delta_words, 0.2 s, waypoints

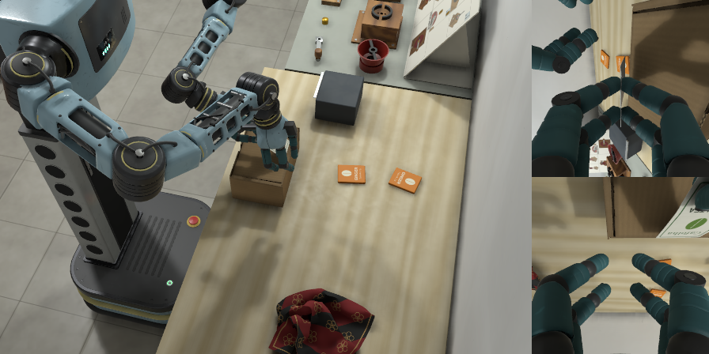R 1 1140 888, 24 97 -6, 24 0 97, 22, tips 18 -19 131, 19 19 131, -19 19 131, -19 -19 131. L -57 1152 984, 82 54 -21, -52 84 13, 0, tips 18 7 130, 19 -6 130, -19 -6 131, -19 7 130. Base. Camera 1311, -3 80 59, 100 4 0

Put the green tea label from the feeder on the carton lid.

R right 0 tipaway 0 open 1t500500500i500500501m500500500r500500500 L left 2 down 2 near 4 tipaway 0t500496498i500507497m500509495r500492496 B500500500
